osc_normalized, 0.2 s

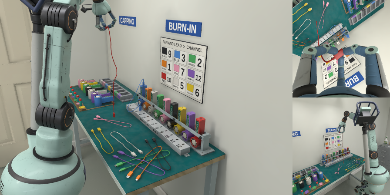R 312 298 572, 30 28 -91, 80 44 40, 16, tips 0 -18 132, 14 6 130, -13 7 132. Base. Camera -131 -939 683, 45 81 -37, 87 -49 -1

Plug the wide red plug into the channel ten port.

[0.000, 0.000, 0.000, 0.000, 0.000, 0.000, 0.99, 0.000, 0.000, 0.000, 0.000, 0.000, 0.000, 0.000, 0.000, 0.000, 0.000, 0.000, 0.000]
